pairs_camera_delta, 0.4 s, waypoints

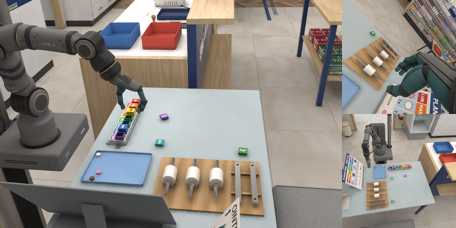R -119 -21 1057, -3 85 53, 99 12 -12, 37, tips 12 14 104, 18 64 105, 3 64 106. Base. Camera 1682, -5 -86 -51

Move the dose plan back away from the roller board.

position x=-32 y=+56 z=-92 rotation rx=+2.1 ry=+29.3 rz=+19.0 grip=-1 thumb thumb_x=+0 thumb_y=+0 thumb_z=+0 index index_x=+0 index_y=+0 index_z=+0 middle middle_x=+0 middle_y=+0 middle_z=+0 | base forward=+0 left=+0 turn_left=+0.0
